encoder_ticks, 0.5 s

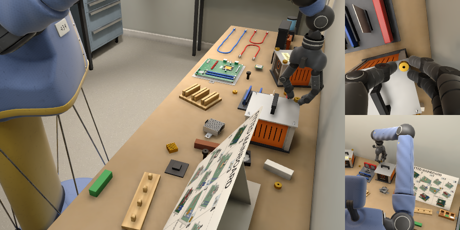R joints 121 10 -146 80 -44 38 -157, 929 -124 137, 0 0 -100, 73 -68 0, 20, tips 0 -22 177, 15 20 178, -15 20 178. Torso joints 648. Base. Camera 463 -979 662, 4 82 -57, 100 -4 1
3428,2159,383,2958,1547,2479,265,20,0,-22,177,15,20,178,-15,20,178,648,0,0,2048

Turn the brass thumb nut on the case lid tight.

3424,2164,392,2958,1536,2473,259,5,0,-16,177,15,15,178,-15,11,178,649,0,0,2048
